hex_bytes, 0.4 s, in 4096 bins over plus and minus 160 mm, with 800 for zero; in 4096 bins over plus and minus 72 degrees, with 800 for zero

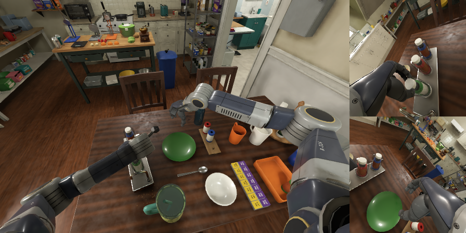R 16 490 459, 0 100 0, -58 0 81, 57, tips 15 11 124, 24 83 126, 6 83 125, -10 40 66, -22 39 60. L -197 595 320, 0 100 0, 85 0 -53, 27, tips 15 -24 125, 24 -67 126, 6 -67 126, -10 -40 66, -21 -39 59. Base. Camera 778, 0 71 70, 100 0 0

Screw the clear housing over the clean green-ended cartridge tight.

80480380080080080069680080080080080080080080080080080080080080080080B7F48078007FBCBAE6083066E7337E58B57AA7F68A47958017FF7DA7FF7F67DF800800800
